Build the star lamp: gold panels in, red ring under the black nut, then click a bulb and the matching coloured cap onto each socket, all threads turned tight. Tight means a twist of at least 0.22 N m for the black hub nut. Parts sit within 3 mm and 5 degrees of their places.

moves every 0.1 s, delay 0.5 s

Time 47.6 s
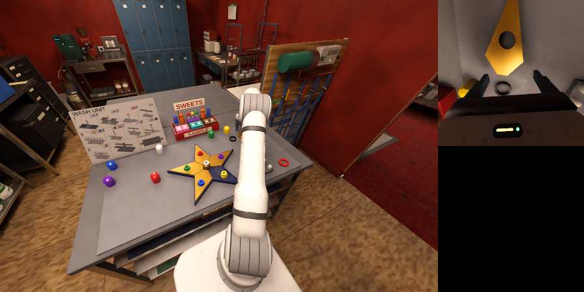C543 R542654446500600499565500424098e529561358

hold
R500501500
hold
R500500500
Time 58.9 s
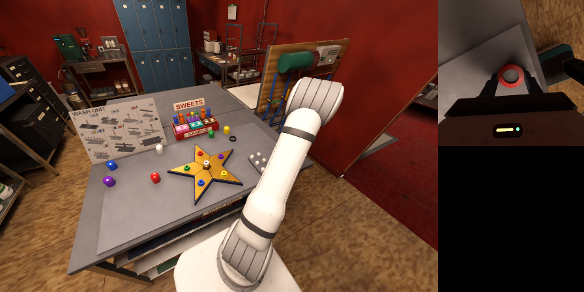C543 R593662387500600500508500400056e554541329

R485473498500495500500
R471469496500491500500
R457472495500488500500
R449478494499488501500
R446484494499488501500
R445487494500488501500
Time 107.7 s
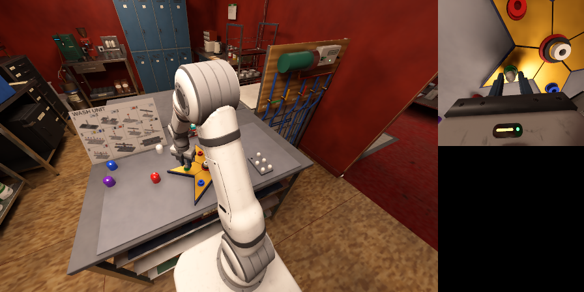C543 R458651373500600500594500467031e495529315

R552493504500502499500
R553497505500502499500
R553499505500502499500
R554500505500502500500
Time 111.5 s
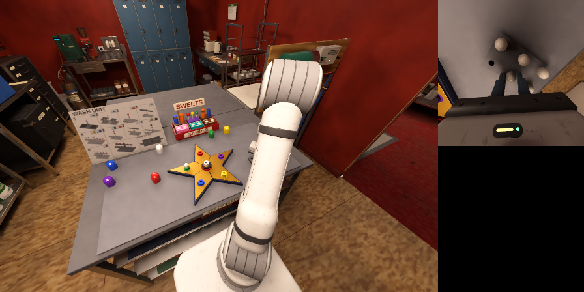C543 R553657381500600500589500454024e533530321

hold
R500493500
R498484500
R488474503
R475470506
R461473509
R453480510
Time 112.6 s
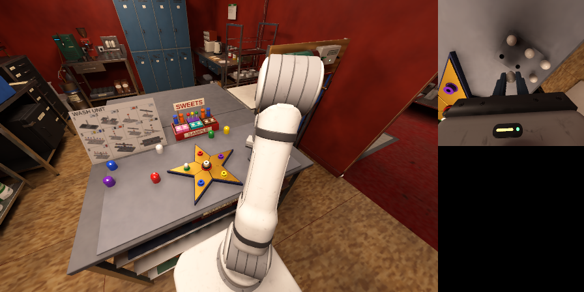C543 R547647383500600500589500454020e530527316

R447495513
R447497513
R447498512
R447498512
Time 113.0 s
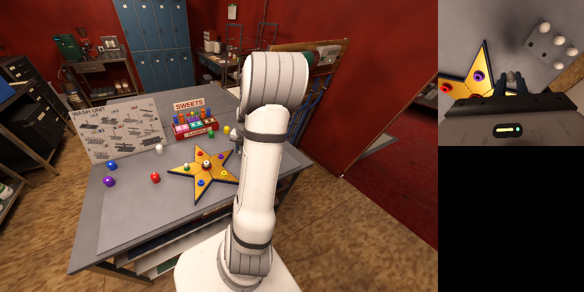C543 R526641388500600500589500454020e522525314

R447500512
R449501512
R455503510
R464503508
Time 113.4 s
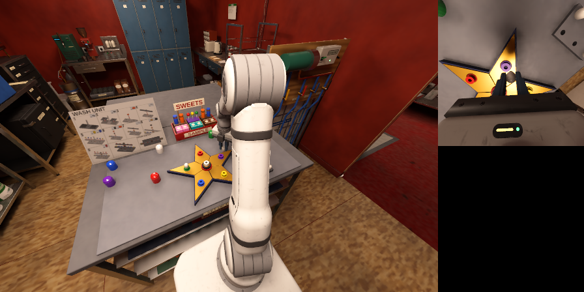C543 R504639393500600500589500454020e515527316

R476504505
R485504504
R492503502
R496502501
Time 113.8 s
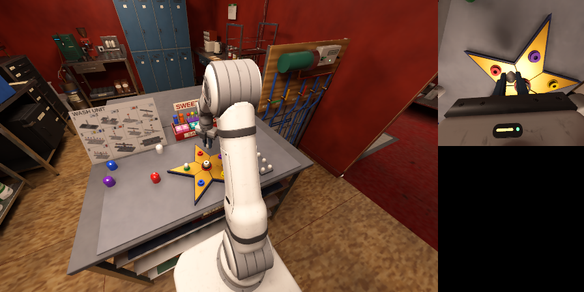C543 R483639398500600500589500454020e506530321

hold
hold
hold
hold
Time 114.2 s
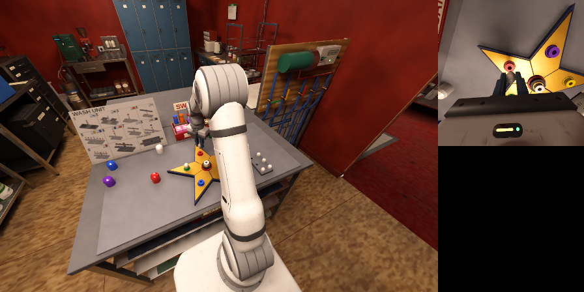C543 R474641400500600500589500454020e501533325

hold
R501508499
R501516499500500501500
R500520499
R500518500
R500516500
R500515500
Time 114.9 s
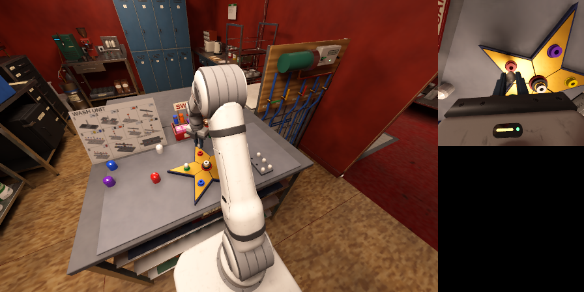C543 R473641400500600500589500454020e501533326

R500516500
R500516500
R501516500
hold
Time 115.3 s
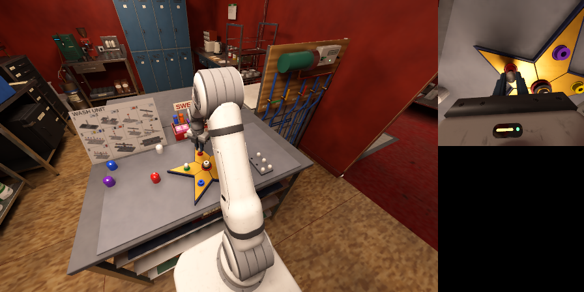C543 R474649400499600500589501454020e500535328

hold
R501508499
R501502499
R501499499
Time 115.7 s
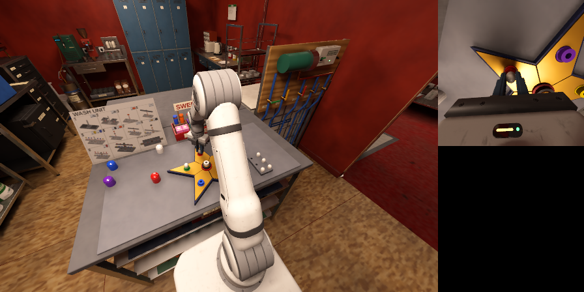C543 R473652401499600501589501454020e498536332

R501497499
hold
hold
R501496500499500500511
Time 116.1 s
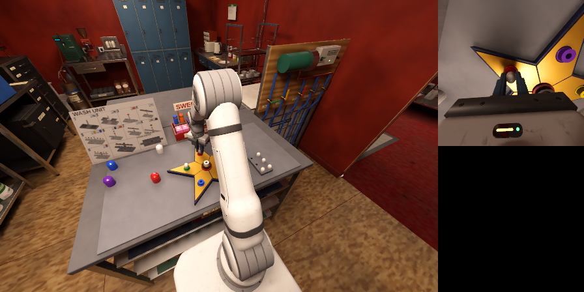C543 R473652400499600501589501455020e499536331

hold
hold
hold
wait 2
R501490499
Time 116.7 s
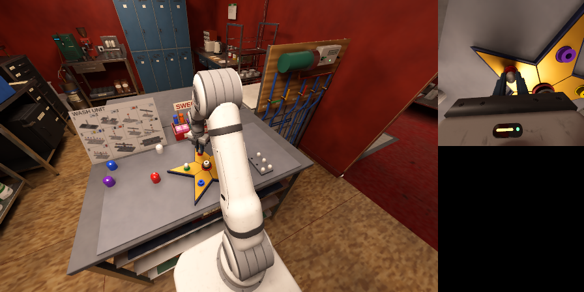C543 R474652400499600500589501455020e499536330

R506480497
R521477492
R537484486500500499504
R548490484
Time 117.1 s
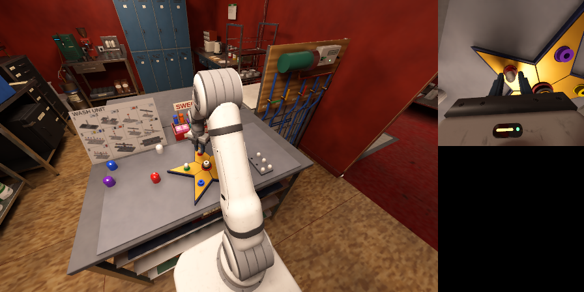C543 R474651400499600500589501455031e499536330

R552494482
R554497481
R554499481
R554501482
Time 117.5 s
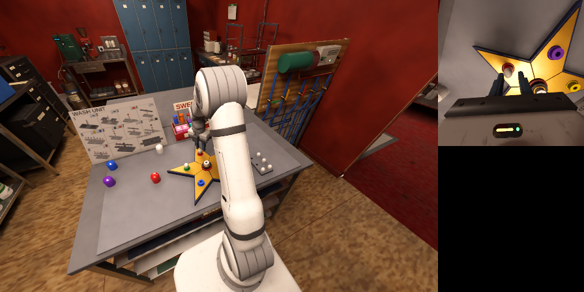C543 R477645399499600500589501455031e502533326

R554502481
R554502481
R554502481
R553504482500500499500
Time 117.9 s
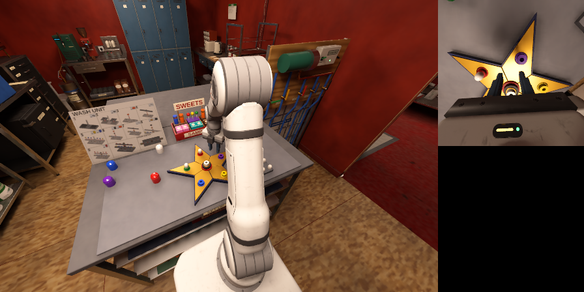C543 R495642392499600500589501455035e511527318

R553505482
R553506482
R553507482
R546507484
